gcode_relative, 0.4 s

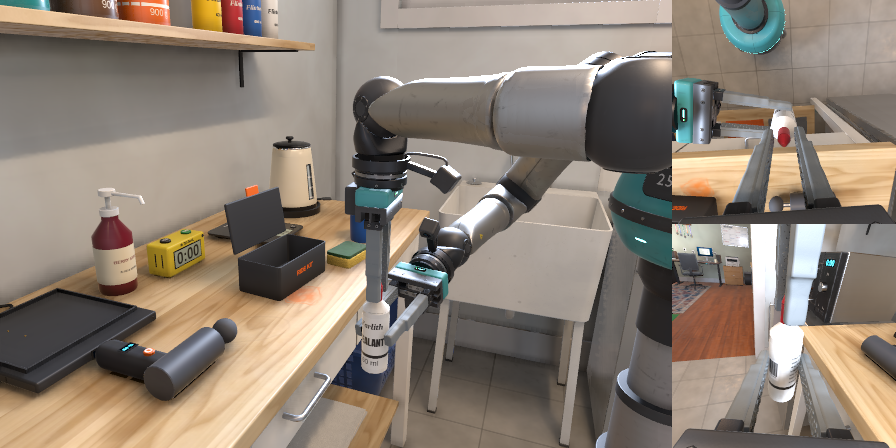R 378 -158 1004, 84 49 -24, 50 -86 -1, 34. L 383 -154 1071, -1 -1 -100, 69 73 -1, 24. Camera 667 371 1341, -38 -88 -30, -92 39 1

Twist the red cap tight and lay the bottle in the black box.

T1 G91 G1 X0.0 Y0.0 Z0.0 A0.0 B0.0 C0.0 S31.2
T2 G91 G1 X0.6 Y8.3 Z28.1 A-0.2 B-1.1 C0.0 S41.1
